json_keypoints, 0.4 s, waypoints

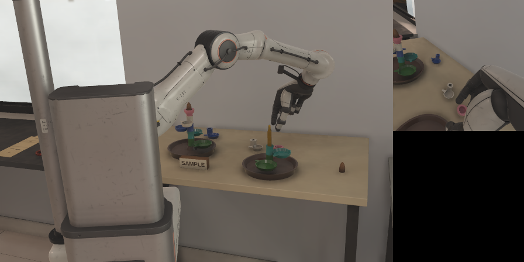R 549 -464 152, -4 35 -94, 100 7 -1, 27, tips 22 33 177, 22 100 178, 9 63 101, -14 57 89, -30 56 82. Camera -998 -198 668, 95 2 -32, 0 -100 -6
{"arm": {"points": [552.9, -505.7, 264.4, 525.2, -465.7, 152.2, 572.2, -462.5, 151.6], "thumb": [21.5, 32.9, 176.8], "index": [21.6, 100.1, 178.1], "middle": [8.7, 62.6, 100.7], "ring": [-14.2, 57.3, 89.4], "little": [-30.4, 56.0, 82.0]}}

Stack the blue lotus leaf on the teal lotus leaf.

{"arm": {"points": [651.3, -486.7, 288.4, 644.5, -438.2, 176.4, 687.7, -455.3, 176.0], "thumb": [21.4, 32.9, 176.8], "index": [21.2, 99.8, 178.1], "middle": [8.9, 61.9, 105.8], "ring": [-14.2, 57.4, 93.6], "little": [-29.5, 55.7, 84.2]}}
